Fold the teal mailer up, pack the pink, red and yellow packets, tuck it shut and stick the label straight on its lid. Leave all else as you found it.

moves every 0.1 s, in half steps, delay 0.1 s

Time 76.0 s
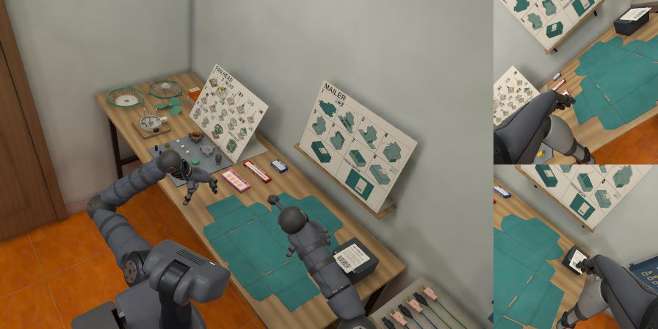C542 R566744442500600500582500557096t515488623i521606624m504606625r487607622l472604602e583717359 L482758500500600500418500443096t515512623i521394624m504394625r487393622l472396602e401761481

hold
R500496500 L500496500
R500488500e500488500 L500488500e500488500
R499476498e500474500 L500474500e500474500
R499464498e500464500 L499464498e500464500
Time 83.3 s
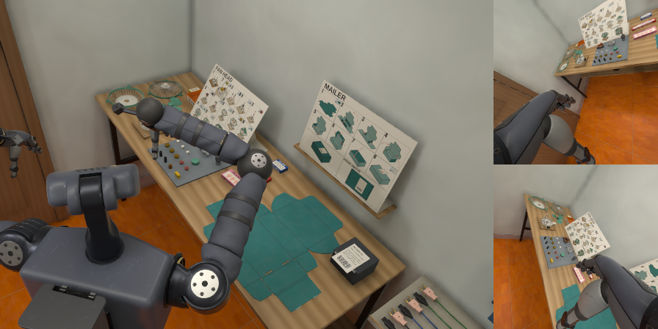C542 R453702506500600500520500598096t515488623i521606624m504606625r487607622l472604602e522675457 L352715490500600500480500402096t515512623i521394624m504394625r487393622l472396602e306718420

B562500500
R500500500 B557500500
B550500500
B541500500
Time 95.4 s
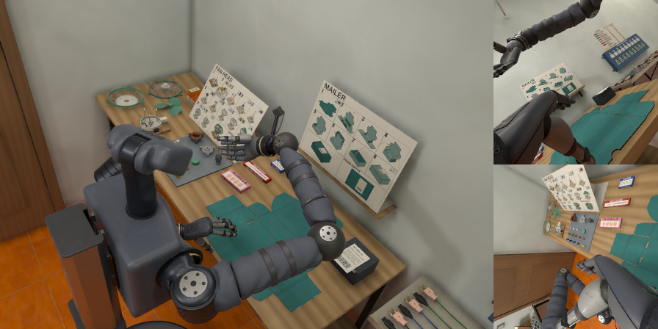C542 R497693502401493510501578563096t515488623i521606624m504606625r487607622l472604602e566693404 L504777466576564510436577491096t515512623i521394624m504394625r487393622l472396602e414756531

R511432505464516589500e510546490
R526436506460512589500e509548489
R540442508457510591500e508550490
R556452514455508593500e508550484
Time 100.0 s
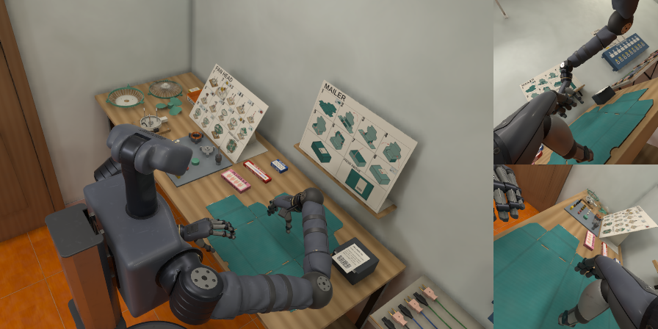C542 R555775492501600498442502581076t515501624i521591626m504593625r488593622l472594607e565732397 L504779466576564510436577491076t515499624i521409626m504407625r488407622l472406607e414756530

R505514511t500512500i500489500m500488500r500488500l500487502 L499512498t500488500i500511500m500512500r500512500l500511502
R505512511t500513500i500489500m500488500r500488500l500486501 L500510500500502500500t500498500i500501500m500503500r500506500l500506501
R504512512t500511500i500488500m500488500r500488500l500489500 L500510500t500488500i500505500m500502500r500505500l500506500
R502514513t500510500i500489500m500489500r500489500l500491499 L498512501t500498500i500503500m500503500r500503500l500501500
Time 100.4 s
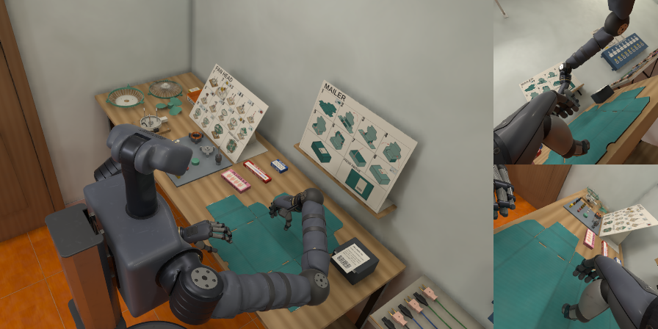C542 R556778495501600498442502581046t515517624i521577626m504577625r488577622l472578609e564733400 L504782466576564510436577492058t515489625i521417626m504416625r488418622l472416609e414756530

R501514512t500503500i500494500m500495500r500495500l500496500 L497512500t500497500m500505500r500504500l500504500
R500514510t500502500i500497500m500496500r500497500l500497500 L499512498t500500499i500501500m500502500
R499516508t500499500m500499500 L500510497t501483497i500508499m500503499
R500516507t500506499i500496499m500498499 L502508499t500499500i500502500m500502500
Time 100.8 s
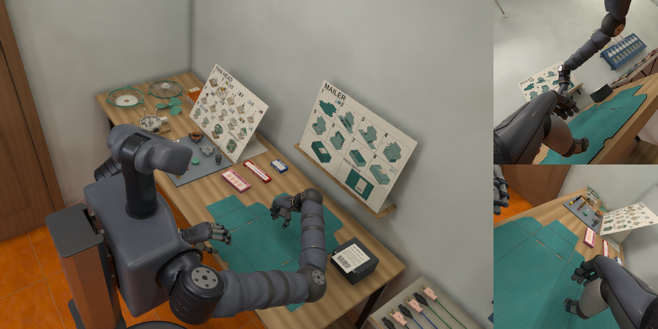C542 R556781497501600498442502581035t515521624i521570626m504571625r488571622l472573609e563734403 L504784466576564510436577492049t515485624i521421626m504420625r488421622l472420609e413757530

R500516507t500503500i500499500m500499500 L500506500t500491499i500506499m500505499
R499516508t500506499i500497499m500498499 L500506500t499508501i500497500m500501500
R499516508t500499500i500502500m500500501 L502506499
R499516508t500499500 L502506499
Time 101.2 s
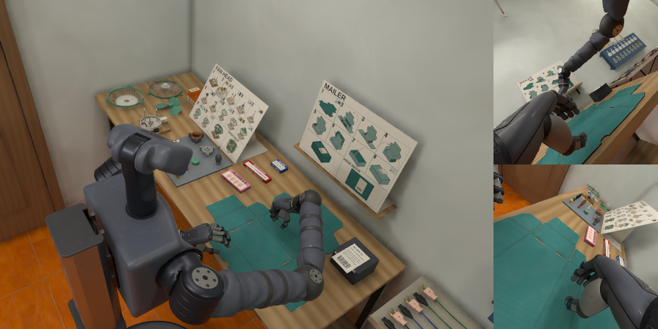C542 R555785499501600498441502581028t515525624i521568625m504569625r488571622l472573609e561736404 L504785466576564510436577492040t515479624i521424625m504424625r488422622l472420609e414758529

R499516508 L502504499
R499516508 L502504499e508500501
R500516510 L500506500
R499516508 L501506502
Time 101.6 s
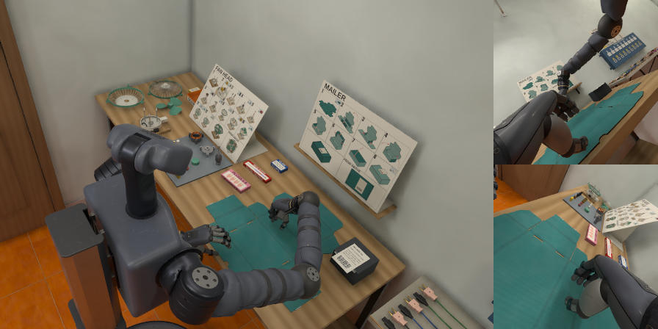C542 R555788501501600498442502581031t515524624i521570625m504570626r488571622l472573609e560737407 L504787465576564510436577492047t515484624i521422625m504423625r488422622l472420609e415758529

R499516508 L502506499
R499516508 L502506499
R499516508 L502504499
R501520504 L502504499
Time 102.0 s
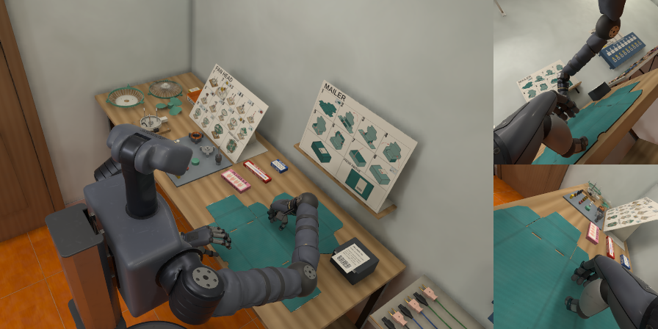C542 R555792503501600498442502581031t515524624i521570625m504570626r488571622l472573609e558739409 L504788466576564510436577492047t515484624i521422625m504423625r488422622l472420609e415758529

R500524500 L502506499
R499526498
R498524501
R500516500m500501500
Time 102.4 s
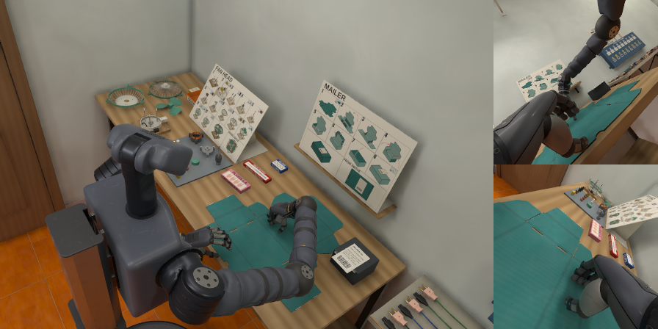C542 R555796503501600498441502581030t515524624i521568625m504568625r488571622l472573609e557741410 L505789465576564510436577492047t515484624i521422625m504423625r488422622l472420609e415758529

hold
Ri500502501
Rm500503501
Ri500503502m500504501
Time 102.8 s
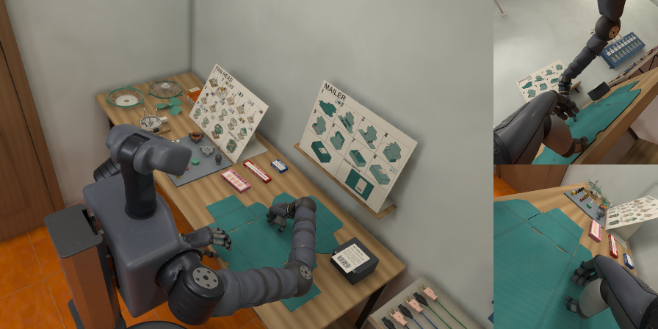C542 R555796503501600499441501581030t515524624i521568625m504568625r488571622l472573609e557741410 L505789465576564510436577492047t515484624i521422625m504423625r488422622l472420609e415758529

hold
Ri500504502
Ri500505501 L502500503
hold
Ri500506501
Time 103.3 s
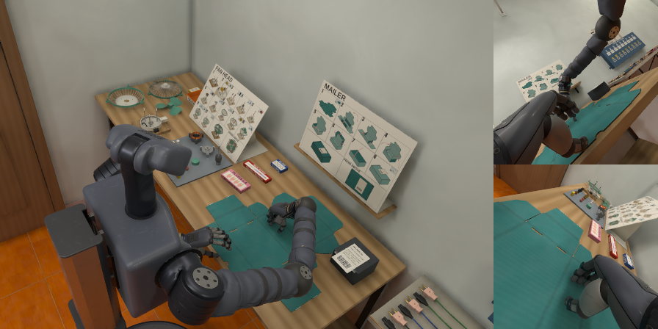C542 R555796503500600499441501581031t515524624i521567625m504571625r488571622l472573609e557741410 L505789465576564510436577492047t515484624i521422625m504423625r488422622l472420609e415758529

Ri500506501m499500501
Ri500507501
R502518496
R503522498i501508501
R503524498m500499500
Ri501509501
Rm500499501
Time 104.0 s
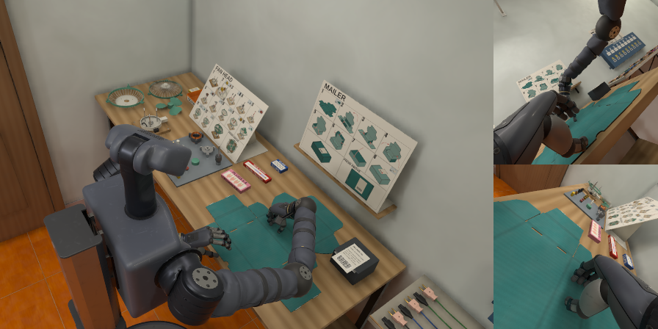C542 R555796504501600499441501581031t515524624i521568625m504571625r488571622l472573609e556741410 L504789465576564510436577492047t515484624i521422625m504423625r488422622l472420609e415758529

Ri501509502
Rt500502500i500503501
Rt500507499i500498500m500499500 L504508502
Rt500511498i500496499m500498499 L508520504
Rt500509499i500497500 L512522506
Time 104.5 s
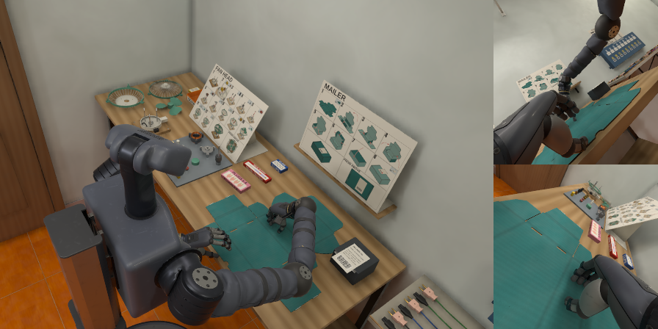C542 R555796504501600499441501581028t515526624i521567625m504570625r488571622l472573609e556741410 L505791466576564510436577492047t515484624i521422625m504423625r488422622l472420609e415759528

Rt500506499i500498500m500499500 L513512508
Rt500501500i500500501 L513502508
Rt500498501i500501501 L511502509
Rt500497501 L510502508
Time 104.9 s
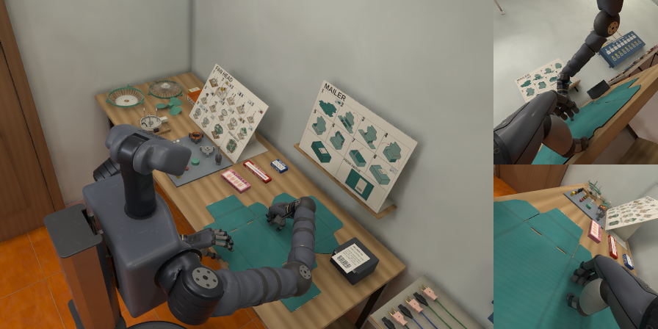C542 R554796504500600500442501581022t515530623i521566624m504569624r488571622l472573609e556741410 L507792467576564510436577492047t516485624i521422625m504423625r488422622l472420609e416759529

Rt500496501i500502501
L509504506
Rt500495501m500501501
Ri500503501 Lt498498500
L511500505t498498501
L513494508
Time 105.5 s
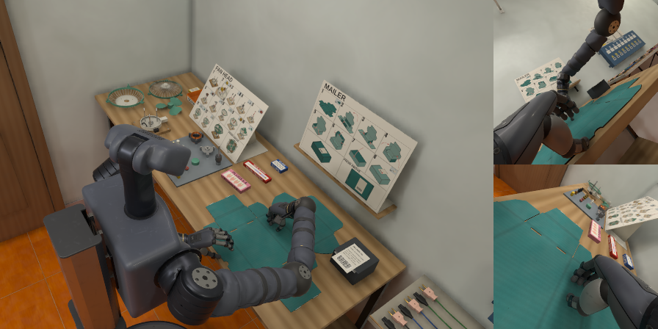C542 R554796504501600500442501581023t515530624i521566625m504569625r488571622l472573609e556741410 L507791467576565510436576492048t516486624i521422625m504423625r488422622l472420609e416759529

L514482510t498496500
Rt500495501 L514468510t497494500e508488511
L514452510501500494500t496491499e509486513
L514442512502500486500t495489499e502486510
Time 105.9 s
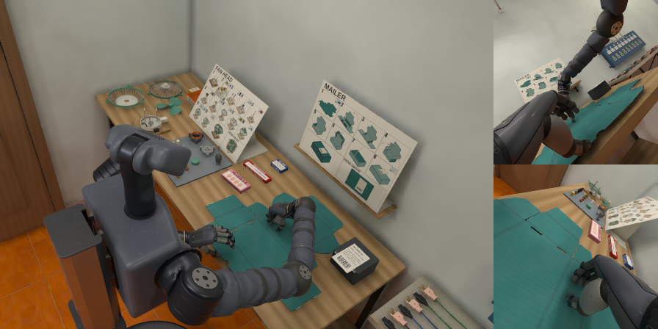C542 R554796504501600500442501581023t515529624i521566625m504569625r488571622l472573609e556741410 L508785467576564509436577491054t517491625i521422625m504423625r488422622l472420609e417757531

L516434516504498478500t495487499e500486510
L519426521505498469500t494486499e500486510
L526424526507498465500t493486498e504486512
L532428531507500465500t493486498e509482513
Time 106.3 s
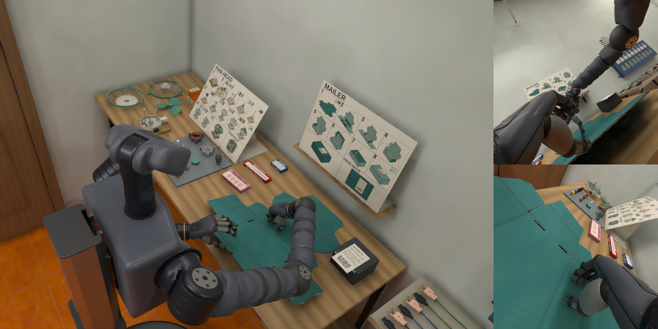C542 R555796504501600500442501581025t514528624i520566625m504569625r488571622l472573609e556741410 L510768470587549511452587493047t518485625i521422625m504423625r488422622l472420609e417754533

L541432537507500468500t492489498
L545436537505500472500t496499500
L544438535503500476500t502506501
L546442538502500482500t504508501
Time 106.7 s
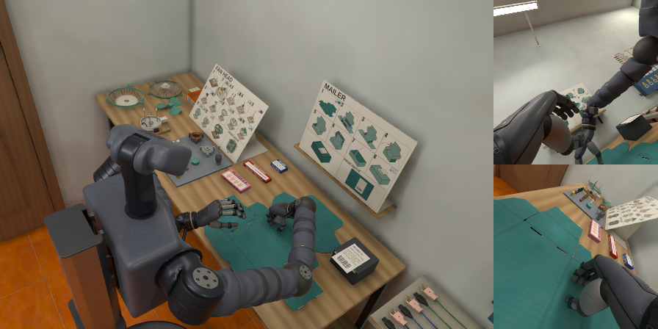C542 R555796504501600499442501581025t515527624i521566625m504568625r488571622l472573609e556741410 L519753477595530512470595496040t512477623i521422625m504423625r488422622l472420609e420750536

L553448541502500486500t503507501e527474518
L557454543501500492500e529472517
L546466534e521480509
L523486518e510490503
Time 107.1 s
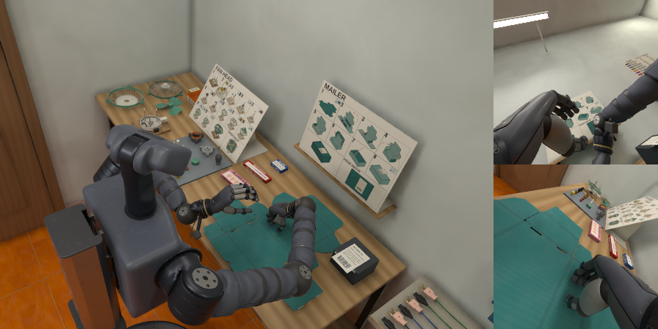C542 R555796504501600499441501581025t515527624i521566625m504568625r488571622l472573609e556741410 L529743485597523512477597497046t515484624i521422625m504423625r488422622l472420609e425744539

R503524493497500500500 L506498505
hold
hold
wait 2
L504504502
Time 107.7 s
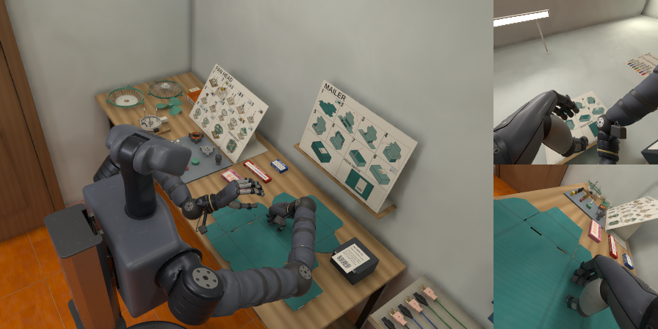C542 R555796504501600499441501581025t515527624i521566625m504568625r488571622l472573609e556741410 L530742486597523512477597497047t515484624i521422625m504423625r488422622l472420609e425744539

hold
L504504502502500499500
hold
hold
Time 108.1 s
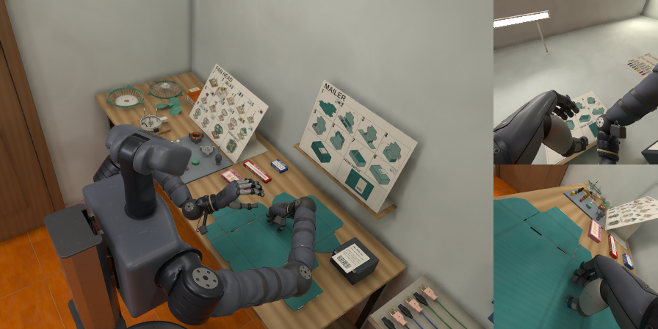C542 R555796504501600499441501581025t515527624i521566625m504568625r488571622l472573609e556741410 L531743486597522512478597498047t515484624i521422625m504423625r488422622l472420609e425744539

L473520475496498512500
L444540449496496525500
L437552442496496529500e484528484
L443558447496498529500e489528484
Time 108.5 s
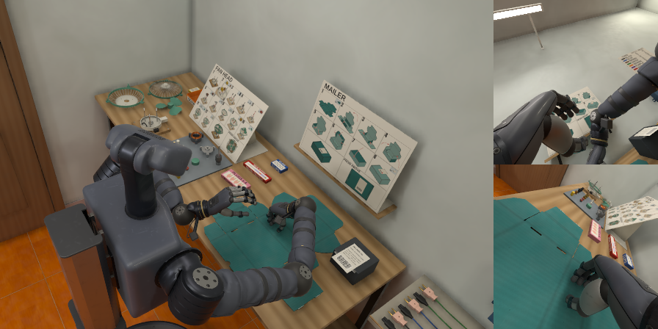C542 R555796504501600499442501581025t515527624i521566625m504568625r488571622l472573609e556741410 L519752475591539514462592494047t515484624i521422625m504423625r488422622l472420609e422749536

L453572457495500528500e486530480
L460584464495500528500e485530479
L467590470495500528500e487528478
L470592472496500525500e488528479
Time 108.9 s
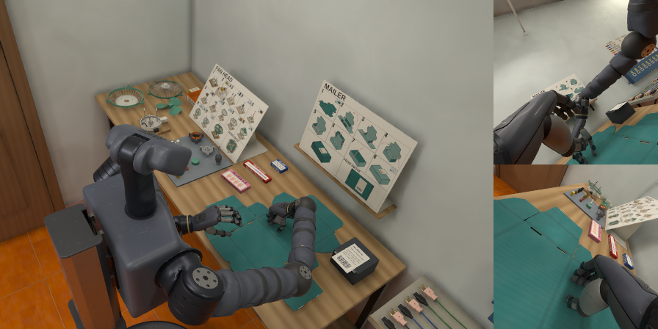C542 R555796504501600499441501581025t515527624i521566625m504568625r488571622l472573609e556741410 L510768468583555513446584492047t515484624i521422625m504423625r488422622l472420609e419755532

L476598476498500521500e489528478
L481598484499500516500e492524481
L491576494499500508500
L500550500
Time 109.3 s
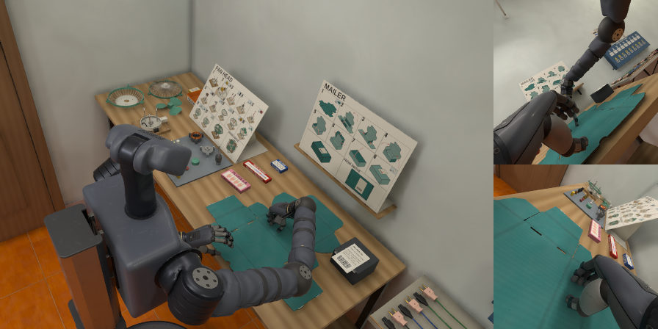C542 R555796504501600499441501581025t515527624i521566625m504568625r488571622l472573609e556741410 L506789464576564512437577491047t515484624i521422625m504423625r488422622l472420609e418760527

L504526502
hold
hold
hold
hold
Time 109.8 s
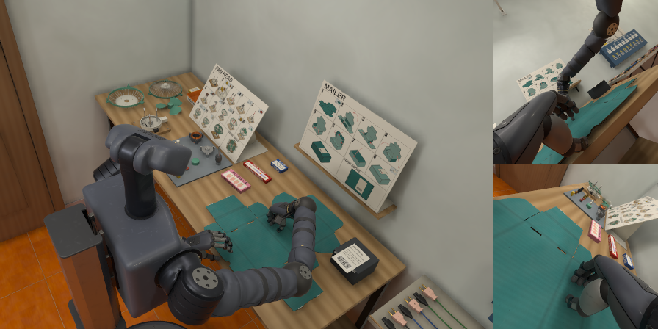C542 R555796504501600499441501581025t515527624i521566625m504568625r488571622l472573609e556741410 L506791464576564512437577490047t515484624i521422625m504423625r488422622l472420609e417761527

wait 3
L506504505
L512508511
L516508513
L515502511
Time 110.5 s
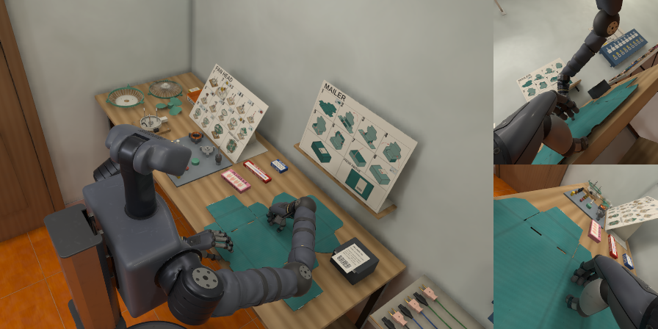C542 R555796504501600499441501581025t515527624i521566625m504568625r488571622l472573609e556741410 L507792465576564512437577491047t515484624i521422625m504423625r488422622l472420609e418761527

L510492508
L509482506
L509468506499500498500t499498500e505488511
L507456507501500494500e506486513
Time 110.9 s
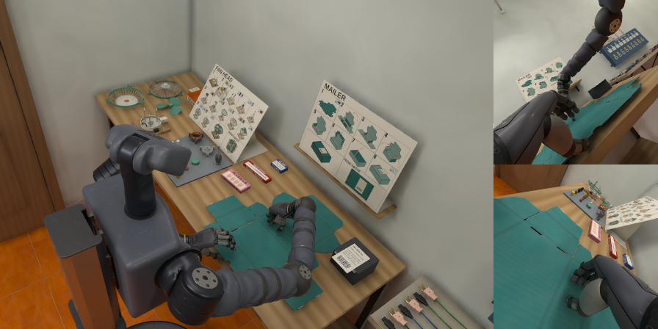C542 R555796504501600499442501581025t515527624i521566625m504568625r488571622l472573609e556741410 L509789466576565511436576490050t516487625i521422625m504423625r488422622l472420609e419759529

L510444510502500486500t498496499
L512436514503500480500t498495499
L516430516505500472500t498494499
L519428521506500467500t497494500
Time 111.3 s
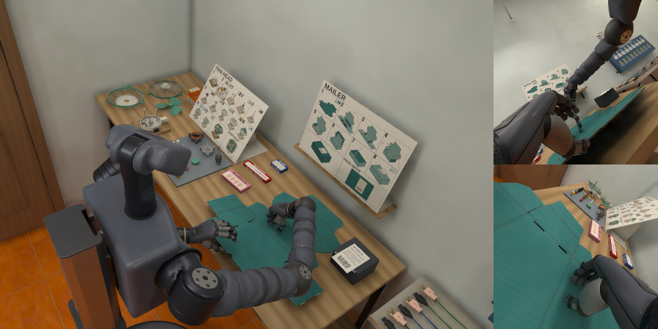C542 R555796504501600499442501581025t515527624i521566625m504568625r488571622l472573609e556741410 L510776468582556512445583491049t516487624i521422625m504423625r488422622l472420609e418757531

L527430525505500469500t497494500e512482514
L536432531505500472500t497494500e520478518
L542438536504498475500t496496500e521480517
R503524493 L548444540504498478500
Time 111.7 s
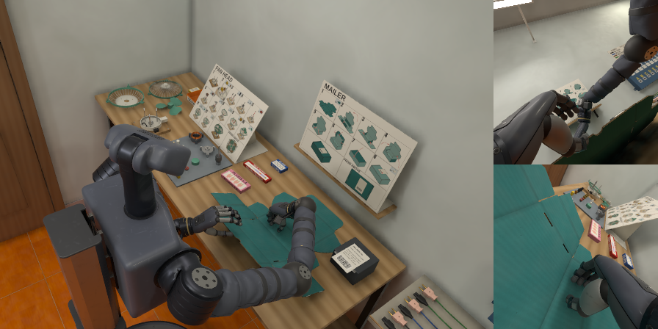C542 R555796504501600500442501581025t514527624i521566625m504569625r488571622l472573609e556741410 L515760472592537513463593494043t516480624i521422625m504423625r488422622l472420609e421752534

L552446542503500480500t496502500
L554450543503500483500
L557456543502500489500t497505501
L553462541501500494500t498504501e525474514
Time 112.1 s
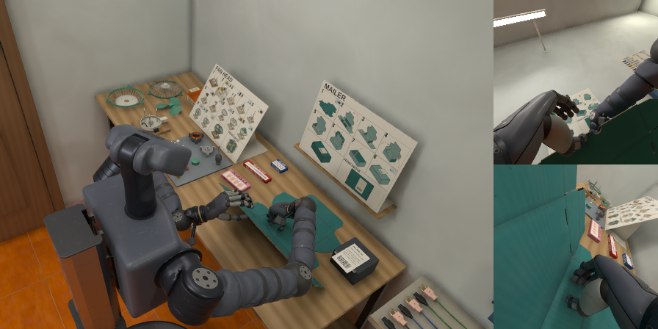C542 R555796504501600499442501581025t514527624i521566625m504569625r488571622l472573609e556741410 L527747482596524514476597496044t513481624i521422625m504423625r488422622l472420609e425748537

L534476527500500497500e517480510
L514492512t500502500
hold
L504502502
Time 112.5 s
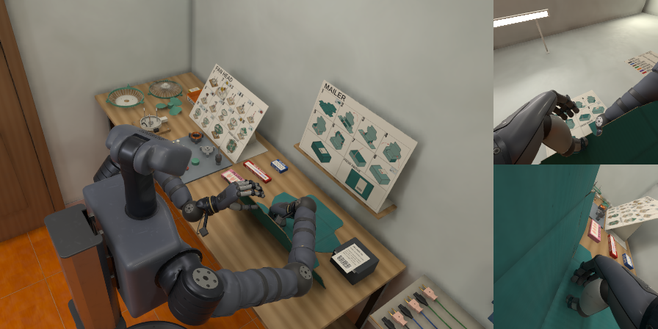C542 R555796504501600500442501581025t514527624i521566625m504569625r488571622l472573609e556741410 L531743485596523514477597496048t514485625i521422625m504423625r488422622l472420609e427745538

hold
R503502500500500500500 Lt500499500
hold
R501504502
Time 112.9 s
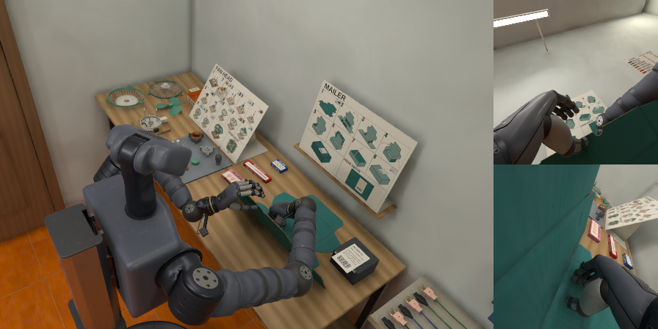C542 R555796504501600500442501581028t515526624i521568625m504569625r488571622l472573609e557741410 L531744485596523514477597496048t514485625i521422625m504423625r488422622l472420609e427745538

hold
Lt501498499
R500500500
hold
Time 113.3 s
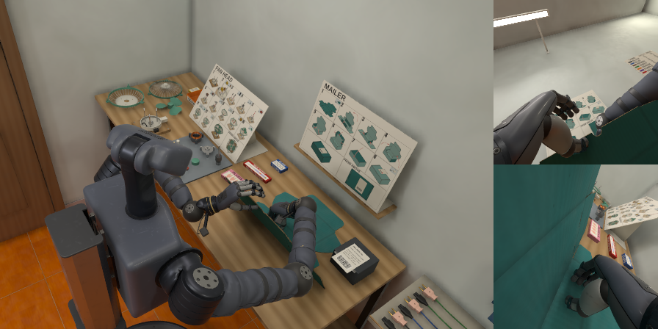C542 R555796504501600500442501581029t515525624i521568625m504569625r488571622l472573609e556741410 L531743485596523514477597496048t514486624i521422625m504423625r488422622l472420609e427745538

Lt501497500
hold
R500500500
hold
Lt501497500
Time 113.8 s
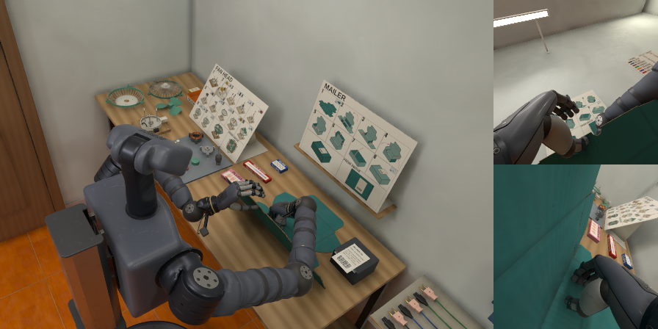C542 R555796504501600500442501581029t515525624i521568625m504569625r488571622l472573609e557741410 L531743485596523514477597496047t515484624i521422625m504423625r488422622l472420609e427745538

hold
L500502500
Rt500499500i500502500 L480518482501498502500
Rt500498500i500503500m500501500r500501500 L455538463499498506500
Rt500497500m500502500l500501500 L443552454498500511500t499499500
L446560455498500514500e480528482
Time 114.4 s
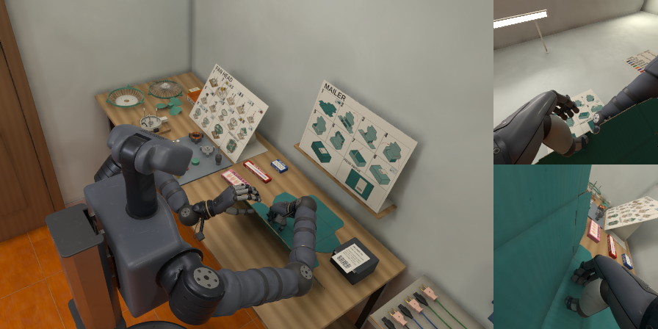C542 R555796504501600500442501581031t515524624i521569625m504570626r488571622l472573609e557741410 L525749480595526515474597496045t516482624i521422625m504423625r488422622l472420609e423750536

Ri500503501 L454568459497500520500t499500501e484526484
L460572464496500525500t499501501e483524483
Ri500502500 L461566466495500528500e484522484
L463556468497500527500t500501500e487520485
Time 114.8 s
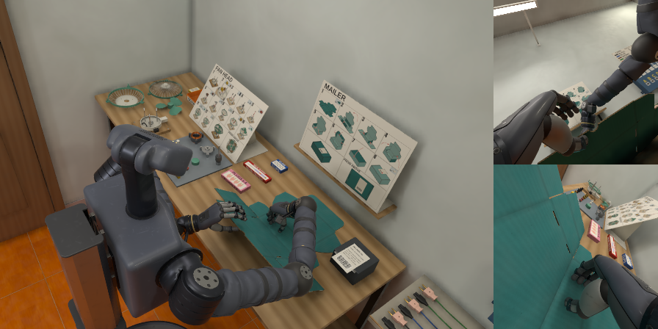C542 R555796504501600500442501581035t515522624i521572626m504571626r488572622l472574609e557741410 L515764472590541514459591493046t515483625i521422625m504423625r488422622l472420609e420755532

L468556479496496525500e489520484
Ri500499500 L474562494494490526500e489518484
L482566510494484526500e491518484
R500500500 L492564523494480526500e497516485
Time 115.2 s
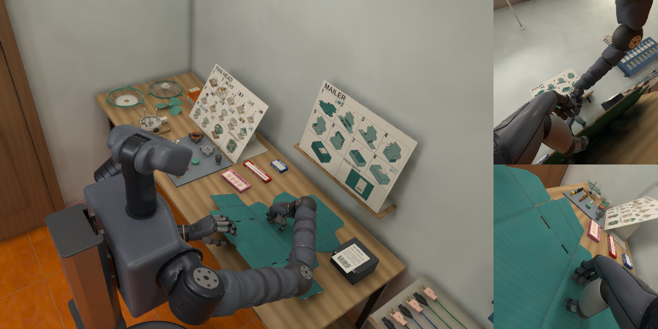C542 R555796504501600500442501581035t515522624i521572625m504571626r488572622l472574609e557741410 L508778468579558516443581488046t515484625i521422625m504423625r488422622l472420609e418759528

R499488496497500500500 L504546537494476523500e505512489
R496474488 L514524544493474522500
R481462462498498501500 L513508532495480513500
R460458433498494501500 L505500514497492507500
